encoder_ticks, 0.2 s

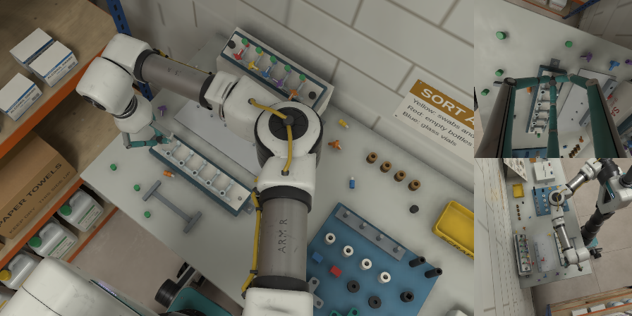R joints 84 -19 -100 73 -104 86 -67, 375 274 54, 18 -9 -98, 93 -32 20, 13, tips 0 -13 199, 11 6 199, -12 7 199. Torso joints 489. Base. Camera 100 -121 1006, 32 20 -92, 54 -84 0
2999,1829,906,2875,869,3030,1290,13,0,-13,199,11,6,199,-12,7,199,489,0,0,2048

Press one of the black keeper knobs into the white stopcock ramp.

3000,1829,905,2876,868,3030,1290,0,0,-6,196,1,0,195,-2,1,195,489,0,0,2048
